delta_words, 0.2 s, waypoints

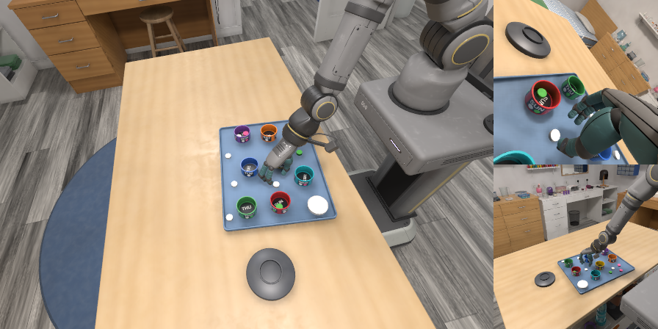R 46 553 360, -1 100 0, -88 -1 -48, 31, tips 12 18 104, 20 61 105, 5 61 105. Base. Camera 606, -5 81 59, 100 6 0

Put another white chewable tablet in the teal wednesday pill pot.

R down 17 tipaway 0 close 11t500506500i500495500m500493501 B500500500
